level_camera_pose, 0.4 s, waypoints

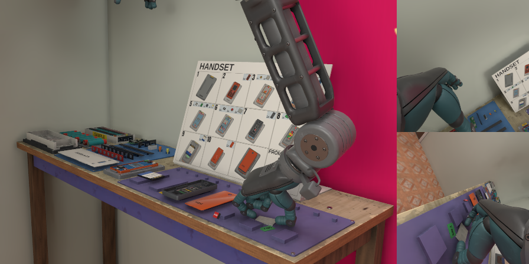R 132 298 716, 19 91 38, -88 -2 48, 21, tips 17 21 106, 17 72 107, 7 43 74, -10 40 65. L -176 -149 1178, 0 100 0, -72 0 -69, 96, tips 15 12 123, 21 -106 124, 4 -106 125, -13 -107 122. Base. Camera 296, 0 18 98, 100 -2 0
R533575429519591538412498548021t500500500i500500500m500500500r500500500 L456463545500600500428500431096t500500500i500500500m500500500r500500500 B500500500

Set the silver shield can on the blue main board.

R533575429519591537412499548014t501503500i501495501m500501499
